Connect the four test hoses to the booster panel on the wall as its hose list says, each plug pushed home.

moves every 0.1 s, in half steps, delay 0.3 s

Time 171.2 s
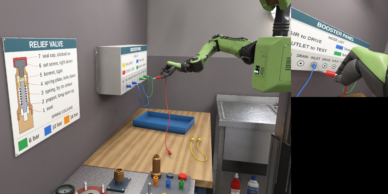C512 R527549643434572520453439564000t516536625i516555626m506544565r490542558e615501669

R508510603502538507500
R511510606501538508500t500509497i501492497
R514512605499536507500i501493498
R514512605496536507500t500510497i501491497
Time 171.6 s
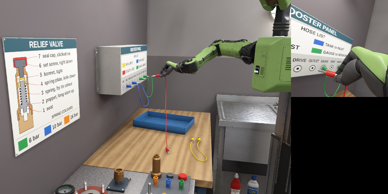C512 R528550665438568538475437573000t516536625i516554626m506544565r490542558e619508671

R514512605496534507500i502489496m500501499r500500499
R514514605495530506500t501511496i502487495r500501498
R511514606492528506500t501513495i502486495m500501499
R502518606486524507500t502515495i503486495m500500499
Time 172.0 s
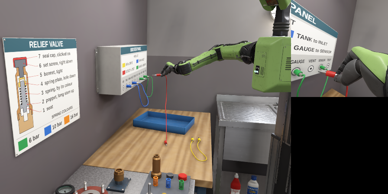C512 R530553687446566552498437578000t516536625i516555626m506544565r490542558e622516671

R491518604481518507500i503485494
R477518586478512507500
R464514562475506507500
R461506532479502506500
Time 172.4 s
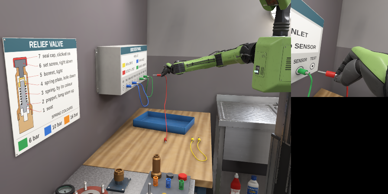C512 R532557710454568556516444581000t516537624i517554626m506545563r490543556e623526670

R464498514485500505500
R479494503492498503500
Rt501511496i500490496m500500499
Rt501508498i499494498
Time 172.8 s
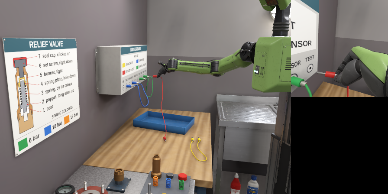C512 R525560721453575546522459588000t516536624i518554626m506545563r490543556e617540665

Ri500493498m500500501r500500501
Rr500499501
Rt501507498m500499502
hold
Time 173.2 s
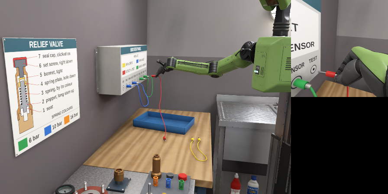C512 R523559721452576544522461590000t516536624i516555626m506545562r490543556e614542663

hold
R493496502496502504500
R486494504493502507500
R483496504492502506500
R485498502492500503500
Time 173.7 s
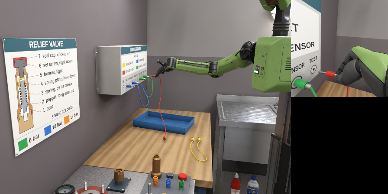C512 R523559721452576545522461589000t516536625i516555626m506544565r490542557e614542663

R486500504493500502500
R489500504493500502500
R489498504
R489498504496500502500
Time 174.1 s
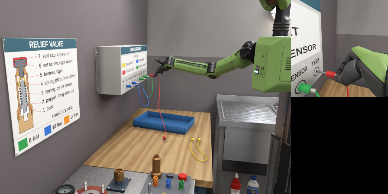C512 R520559722450576541524467591000t516536625i516555626m506544565r490542557e610543661

R492500501
hold
R501498499500500500500
hold
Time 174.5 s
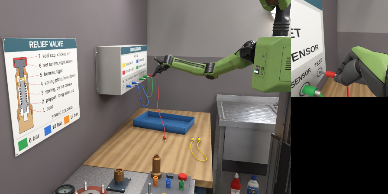C512 R517559722449577538524471592000t516536625i516555626m506544565r490542557e606544660

R500498500
hold
R497500500501498501500
R497502500504494504500
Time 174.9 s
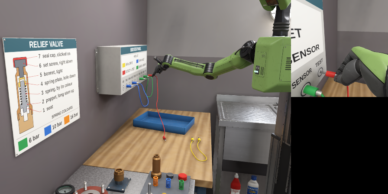C512 R517559722449577537525471593000t516536625i516555626m506544565r490542557e606544659

R494502500
R492500501500496503500
R490502502497498503500
R489502501496500502500t502509497i502490496
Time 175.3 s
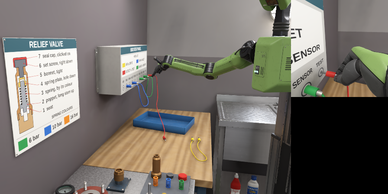C512 R517559723447576538523470593000t516536625i516555626m506544565r490542557e606544660

R487502502501494499500t502510497i502489496m500501499
R486502501508486494500t503512496i502488495r500501499
R486504501515480489500t503513496i502486495
R485504502516478488500i502487495m500500499
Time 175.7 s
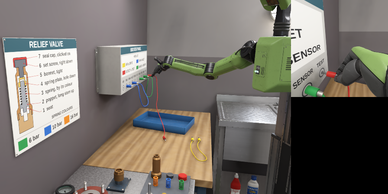C512 R516559723446576536523472593000t515536625i516555626m506544565r490542557e606544659

R482504503516476488500t502508498i501492498m500499500r500499501
R483504501516478488500t502509497i502491497m500499502r500499502
R484504500514482491500t502511496i502490496
Rt501513496i502489496
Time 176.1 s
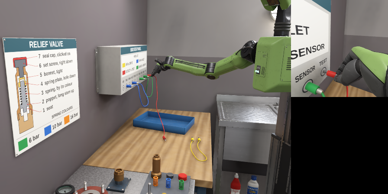C512 R515559723446576537510463592000t516536625i516554626m506545564r490543556e607544660

R486506501501496499500
Rt500516495i502488496m500500499r500500499
Rt500517494i502487495m500501498
R484506500t501518493i503485494m500500499
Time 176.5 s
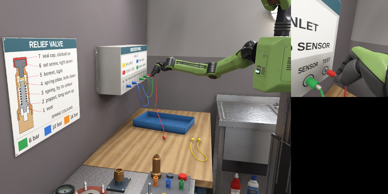C512 R514559724448576538498455589000t517535625i516553625m506544565r490542558e609543661

R480508498497498500500t501519493i503484494m500500501r500500501
R476508500496498502500t501520492i503484493
R472508499496498502500t500517494m500500502
R469510502496496502500t500517494i503484493r500500501
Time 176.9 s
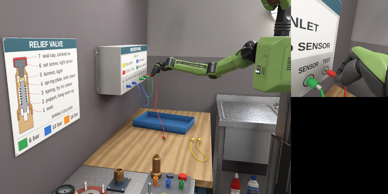C512 R514559724448577538498455589000t517536625i516553626m506545564r490542557e609544661

R466512502494496500500t499512496i502489496
R463514502494496500500t498507498i501495498m500500502r500499502
R468520506493498499500
R475524507m500499503r500499502
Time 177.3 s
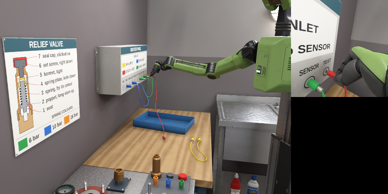C512 R513558724447577536499457590000t517537624i517551625m506544566r490542558e607544660

hold
R496526507t503505499i501493498r500500501
R502526507497502497500t503506498i501492497
R501526508t503507498i501491497m500500499
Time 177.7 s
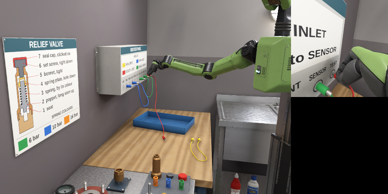C512 R508557723446577533497459591000t512540623i517551625m506544568r490541561e602544657

Rt503508497i501489496
R500518506t503506498i501493497
R501504501500502497500t503497500i500503499m500500502r500499502
R500500500t502488501i498513500m500500505r500499504
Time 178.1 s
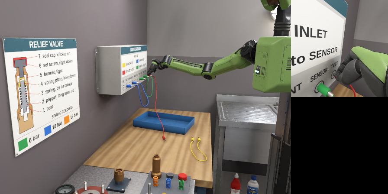C512 R507557723445577533498459591000t513541623i517550625m506543570r490541561e602544658

R499498499500500497500t502486502i498516501m500500505r500499504
R498496496m500500502
R498496493t500495500m500500501r500500501
R498490493
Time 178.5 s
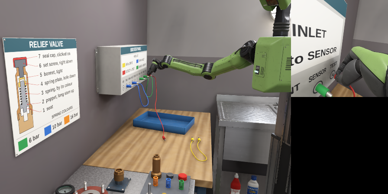C512 R508557724446577534498459591000t514537623i517554624m506543571r490540564e603544658

R498478493
R500476494503500500500
hold
hold
